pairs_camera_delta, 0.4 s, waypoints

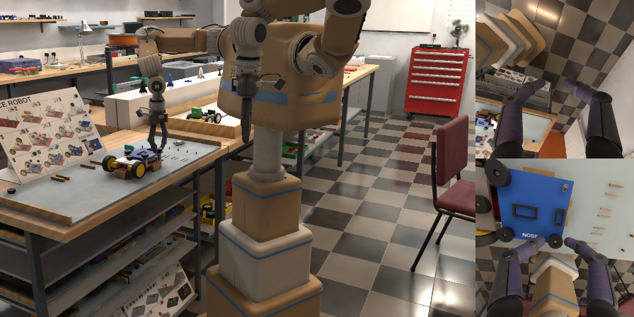R -296 -42 1689, -2 95 32, 37 -29 88, 31, tips 0 -24 146, 0 23 146. L 21 -59 1081, -2 95 32, -9 32 -94, 31, tips 0 24 146, 0 -23 147. Base. Camera 588, 2 -95 -32

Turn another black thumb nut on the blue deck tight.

R: position x=+0 y=+2 z=+0 rotation rx=-0.1 ry=+0.0 rz=+0.0 grip=+1 thumb thumb_x=+0 thumb_y=-1 thumb_z=+0 index index_x=+0 index_y=+0 index_z=+0 | L: position x=+0 y=+0 z=+0 grip=+1 thumb thumb_x=+0 thumb_y=+0 thumb_z=+0 index index_x=+0 index_y=+0 index_z=+0 | base forward=+0 left=+0 turn_left=+0.0
